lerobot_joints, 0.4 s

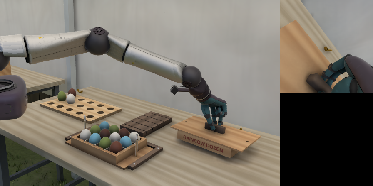R joints -4 85 -59 44 98 43 -87, 813 -166 79, 15 -31 -94, 90 44 0, 13, tips 15 31 124, 24 59 126, 6 59 125, -10 40 60, -21 40 54. Torso joints 735. Base. Camera 153 -1003 515, 37 88 -29, 93 -37 3
{"j1.pos": -4.2, "j2.pos": 84.8, "j3.pos": -59.2, "j4.pos": 44.3, "j5.pos": 98.2, "j6.pos": 43.2, "j7.pos": -86.7, "grip.pos": 13, "thumb_x.pos": 15.0, "thumb_y.pos": 31.5, "thumb_z.pos": 124.4, "index_x.pos": 24.2, "index_y.pos": 59.0, "index_z.pos": 125.8, "middle_x.pos": 5.7, "middle_y.pos": 59.3, "middle_z.pos": 125.2, "ring_x.pos": -9.6, "ring_y.pos": 39.9, "ring_z.pos": 59.6, "little_x.pos": -21.0, "little_y.pos": 39.7, "little_z.pos": 53.9, "t1.pos": 735.2, "forward.pos": 0.0, "left.pos": 0.0, "turn_left.pos": 0.0}

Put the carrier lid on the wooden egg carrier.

{"j1.pos": -18.3, "j2.pos": 69.5, "j3.pos": -60.3, "j4.pos": 77.9, "j5.pos": 105.3, "j6.pos": 48.0, "j7.pos": -107.0, "grip.pos": 0, "thumb_x.pos": 17.8, "thumb_y.pos": 52.8, "thumb_z.pos": 116.9, "index_x.pos": 22.1, "index_y.pos": 48.3, "index_z.pos": 121.9, "middle_x.pos": 5.3, "middle_y.pos": 50.3, "middle_z.pos": 121.2, "ring_x.pos": -9.6, "ring_y.pos": 41.2, "ring_z.pos": 57.1, "little_x.pos": -21.0, "little_y.pos": 40.4, "little_z.pos": 51.8, "t1.pos": 734.8, "forward.pos": 0.0, "left.pos": 0.0, "turn_left.pos": 0.0}
